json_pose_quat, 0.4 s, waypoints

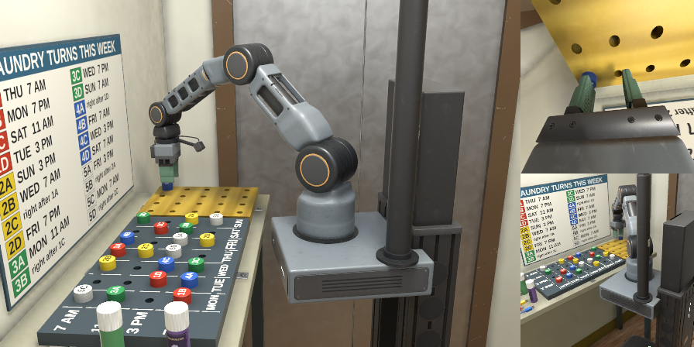R 452 -350 79, 0 1 -100, 19 98 1, 45. Base. Camera 328 1158 540, -9 -95 -29, -99 10 -2
{"arm": {"position": [0.452, -0.350, 0.079], "rotation": [0.000, -0.094, -0.996, -0.004], "gripper": 0.045}, "base": [0.000, 0.000, 0.000]}

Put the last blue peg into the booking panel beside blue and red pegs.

{"arm": {"position": [0.466, -0.395, 0.068], "rotation": [-0.001, -0.095, -0.996, -0.001], "gripper": 0.046}}
